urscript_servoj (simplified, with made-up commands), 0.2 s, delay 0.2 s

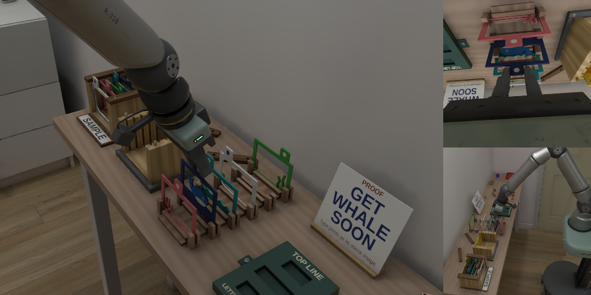R joints 12 32 20 109 -30 23 29, 605 32 127, 35 0 -94, 0 100 0, 24. Torso joints 524. Camera 253 -512 612, 49 66 -57, 82 -58 2
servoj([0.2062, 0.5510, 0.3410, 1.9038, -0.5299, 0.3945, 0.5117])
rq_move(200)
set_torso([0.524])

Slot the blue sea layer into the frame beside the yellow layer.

servoj([0.2807, 0.4270, 0.4393, 1.8631, -0.4295, 0.5267, 0.4199])
rq_move(219)
